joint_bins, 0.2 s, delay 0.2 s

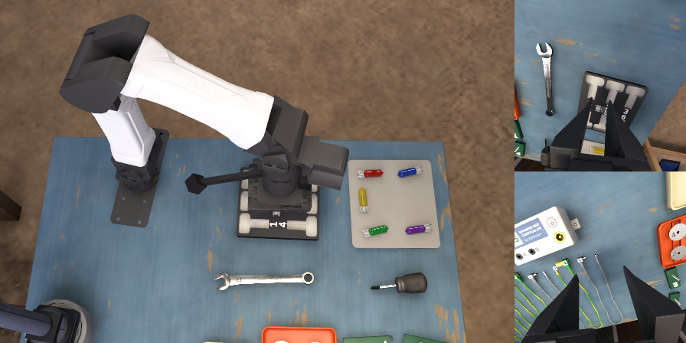R joints 0 26 75 81 90 1, 397 -296 115, -2 0 -100, 1 100 0, 75. L joints 6 0 118 61 86 14, 282 255 64, 1 -8 -100, -14 99 -8, 27. Camera 346 -56 989, -7 37 -93, 99 16 -1

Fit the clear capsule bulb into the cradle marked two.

128 128 128 128 128 128 255 128 128 128 130 139 195 89
